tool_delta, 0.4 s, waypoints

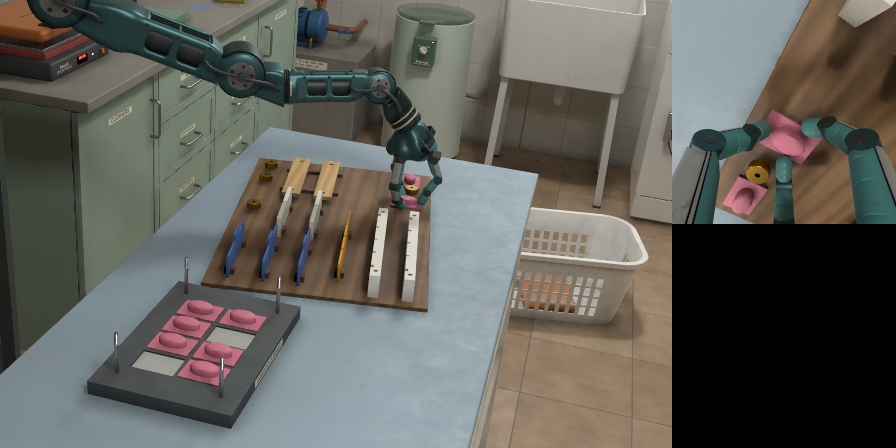R 207 775 1747, 7 100 -1, -99 7 9, 40, tips 0 -25 153, 26 15 153, -27 15 152. Base. Camera 800, 3 44 90, 100 -8 0

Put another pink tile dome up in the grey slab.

R500500488499500500483t500505497i491495497m508495498 B500500500
